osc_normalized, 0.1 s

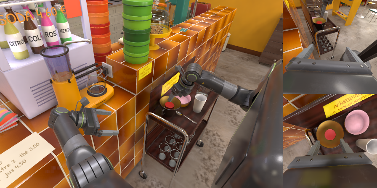R 441 -429 896, 32 -12 -94, -35 -94 0, 68. L 560 -66 921, -44 -77 -46, -87 50 0, 110. Camera 181 255 1472, 45 -64 -62, -79 -61 4

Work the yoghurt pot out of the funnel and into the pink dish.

[0.015, -0.009, -0.066, 0.000, 0.000, 0.000, -0.23, 0.000, 0.000, 0.000, 0.000, 0.000, 0.000, -1.00]
